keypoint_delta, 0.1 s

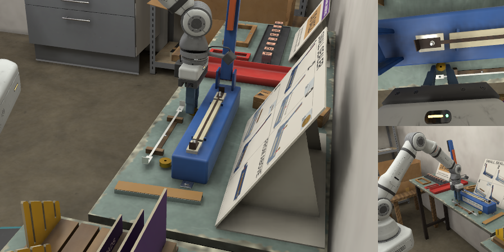R 28 561 1149, -1 100 1, -26 0 -97, 25. Base. Camera 592, 2 47 88, 100 -4 0

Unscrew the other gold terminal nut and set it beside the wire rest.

R500507500504501515496501486 B500500500
